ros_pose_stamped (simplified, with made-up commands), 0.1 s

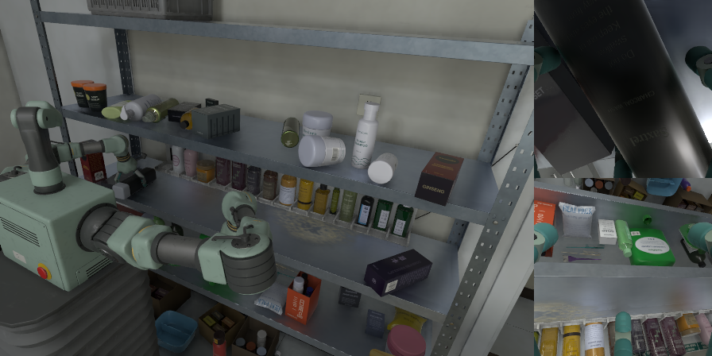R 329 -356 1098, 29 25 -92, 22 92 32, 118, tips 0 -67 147, 58 33 147, -58 34 147. L 623 417 1011, 32 11 -94, 12 -99 -8, 114, tips 0 65 147, 56 -32 146, -56 -32 147. Base. Camera -380 -795 1766, 81 39 -44, 45 -89 5
right_pose: {position: {x: 0.3288, y: -0.3556, z: 1.0977}, orientation: {x: 0.131, y: 0.972, z: 0.146, w: 0.131}}
right_gripper: {position: 0.1184}
right_thumb: {thumb_x: 0.0000, thumb_y: -0.0671, thumb_z: 0.1466}
right_index: {index_x: 0.0582, index_y: 0.0334, index_z: 0.1466}
right_middle: {middle_x: -0.0582, middle_y: 0.0339, middle_z: 0.1466}
left_pose: {position: {x: 0.6227, y: 0.4173, z: 1.0107}, orientation: {x: -0.984, y: -0.054, z: -0.164, w: 0.049}}
left_gripper: {position: 0.1136}
left_thumb: {thumb_x: 0.0000, thumb_y: 0.0651, thumb_z: 0.1467}
left_index: {index_x: 0.0562, index_y: -0.0323, index_z: 0.1464}
left_middle: {middle_x: -0.0559, middle_y: -0.0322, middle_z: 0.1466}
base: {forward: 0.0000, left: 0.0000, turn_left: 0.000}

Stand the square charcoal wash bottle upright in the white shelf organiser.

right_pose: {position: {x: 0.3293, y: -0.3557, z: 1.0975}, orientation: {x: 0.131, y: 0.972, z: 0.145, w: 0.130}}
right_gripper: {position: 0.1182}
right_thumb: {thumb_x: 0.0000, thumb_y: -0.0674, thumb_z: 0.1466}
right_index: {index_x: 0.0587, index_y: 0.0337, index_z: 0.1463}
right_middle: {middle_x: -0.0589, middle_y: 0.0342, middle_z: 0.1461}
left_pose: {position: {x: 0.6229, y: 0.4170, z: 1.0104}, orientation: {x: -0.984, y: -0.054, z: -0.165, w: 0.049}}
left_gripper: {position: 0.1122}
left_thumb: {thumb_x: 0.0000, thumb_y: 0.0627, thumb_z: 0.1467}
left_index: {index_x: 0.0544, index_y: -0.0314, index_z: 0.1463}
left_middle: {middle_x: -0.0540, middle_y: -0.0312, middle_z: 0.1466}
base: {forward: -0.0001, left: -0.0001, turn_left: 0.000}
